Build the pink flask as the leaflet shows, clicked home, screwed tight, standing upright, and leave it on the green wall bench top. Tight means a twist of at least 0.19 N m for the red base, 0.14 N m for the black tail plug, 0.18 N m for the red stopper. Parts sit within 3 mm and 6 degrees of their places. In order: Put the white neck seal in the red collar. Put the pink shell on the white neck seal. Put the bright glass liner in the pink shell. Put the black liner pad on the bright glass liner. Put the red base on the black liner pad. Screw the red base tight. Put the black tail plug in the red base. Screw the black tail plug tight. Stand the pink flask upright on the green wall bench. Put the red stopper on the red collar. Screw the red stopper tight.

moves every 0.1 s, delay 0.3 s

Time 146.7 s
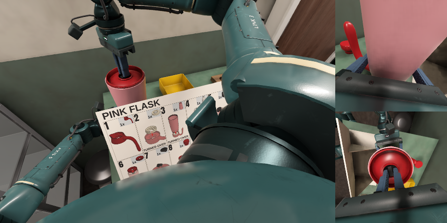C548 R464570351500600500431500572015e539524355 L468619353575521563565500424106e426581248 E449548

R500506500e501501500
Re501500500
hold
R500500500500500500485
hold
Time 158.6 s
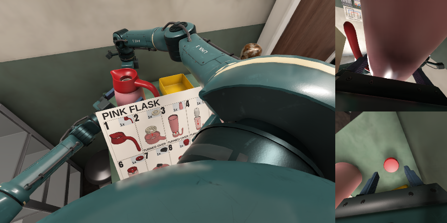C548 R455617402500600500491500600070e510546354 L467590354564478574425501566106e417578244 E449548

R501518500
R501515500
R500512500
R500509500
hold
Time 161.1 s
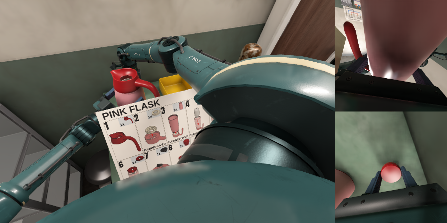C548 R455630402500600500491500600052e506553352 L467590354564479574425501566106e416578243 E449548

R501459491499472500500
R501456487499470500500
R501454483499470499500
R501453480500470499500
R502454479500470500500
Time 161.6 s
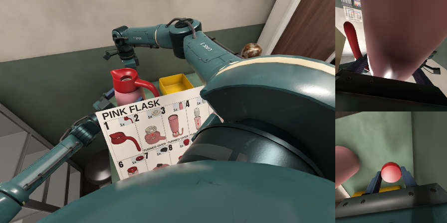C548 R455611400500600500457500590052e514543355 L467590354564479574425501566106e416578243 E449548

R502453477499471500500
R502454476499472499500e510478498
R502454474499472499500
R503455474499471500500
R503455472499470500500
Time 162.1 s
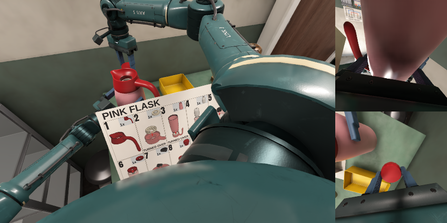C548 R456585389500600501415499552052e524532356 L467590354564479574425501566106e416578243 E449548

R504457471499471499500
R505460470499470499500
R506466469499470500500
R508475469499470500500
R508485470499471500500
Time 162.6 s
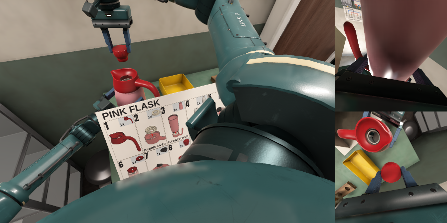C548 R458560374500600501400500498052e529522355 L467590354564479574425501566106e416578243 E449548

R508497471499471500500
R508508473499473499500e511501500
R506513479499479499500e507504501
R504512485500486500500e505505501
R502508492500493500500
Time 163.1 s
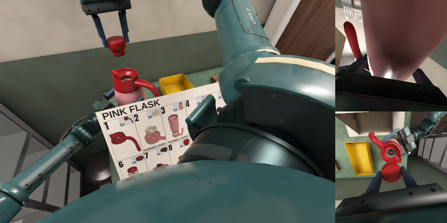C548 R462549357500600500418500443052e533519354 L467590354564479574425501566106e416578244 E449548

hold
hold
hold
R501507501
R501514503
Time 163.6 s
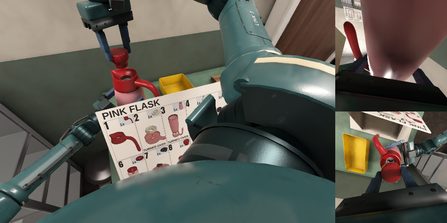C548 R464554350501600500433500425052e536521354 L467590354564479574425501566106e416578243 E449548

R501518502
R501519500
R501518500
R500516500
R500512500
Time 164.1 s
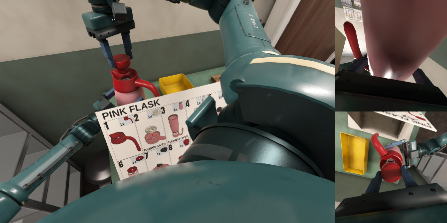C548 R465560351501600500433500426052e537523355 L467590354564479574425501566106e416578243 E449548

R500507500
R500503500
hold
hold
hold
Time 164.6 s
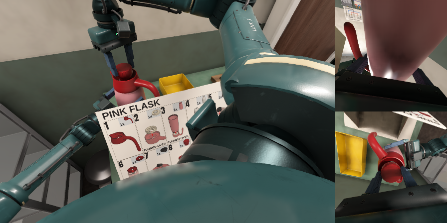C548 R464567351500600500433500426052e538526355 L467590354564479574425501566106e416578243 E449548

R501502500
R501504500
R500500500500500500500 L500499500
hold
hold
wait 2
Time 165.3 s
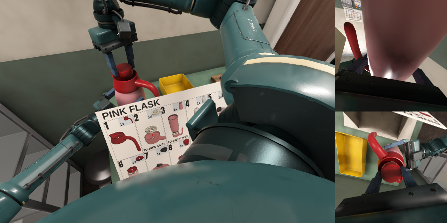C548 R465567351500600500433500426052e538526355 L467590354564479574425501566106e416578244 E449548

hold
R500500499500522500500
R500500499501545500500
R500500500501552500500
R500500500500552500500e500495499
R500500500500553500500
R500500500501553500500
